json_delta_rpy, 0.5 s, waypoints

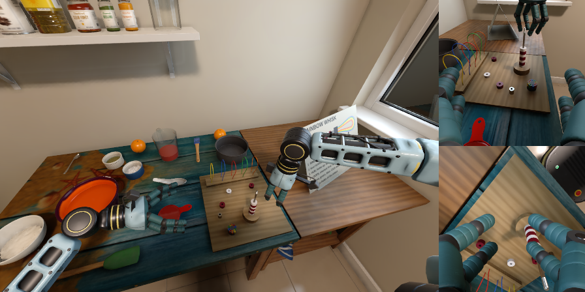R 400 -278 909, 0 1 -100, -69 72 0, 36, tips 19 -26 132, 19 26 132, -19 25 131, -19 -25 131. L 414 47 938, 14 -96 -26, -99 -14 0, 112, tips 19 66 131, 19 -66 131, -19 -66 131, -19 66 131. Base. Camera 133 -21 1391, 75 -17 -64, -22 -97 0

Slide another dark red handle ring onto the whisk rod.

{"right": {"position": {"x": 114.3, "y": 9.7, "z": -29.1}, "rotation": {"roll": -0.4, "pitch": 0.3, "yaw": -31.5}, "grip": 0.33, "thumb": {"thumb_x": 0.0, "thumb_y": -0.5, "thumb_z": -0.2}, "index": {"index_x": 0.0, "index_y": 1.2, "index_z": -1.0}, "middle": {"middle_x": 0.0, "middle_y": 1.1, "middle_z": -0.1}, "ring": {"ring_x": 0.0, "ring_y": -1.1, "ring_z": -0.1}}, "left": {"position": {"x": 2.3, "y": 1.1, "z": -1.1}, "rotation": {"roll": -0.1, "pitch": 0.1, "yaw": 0.0}, "middle": {"middle_x": 0.0, "middle_y": -0.1, "middle_z": 0.0}, "ring": {"ring_x": 0.0, "ring_y": 0.1, "ring_z": 0.0}}, "base": {"forward": 0.0, "left": -0.1, "turn_left": 0.0}}
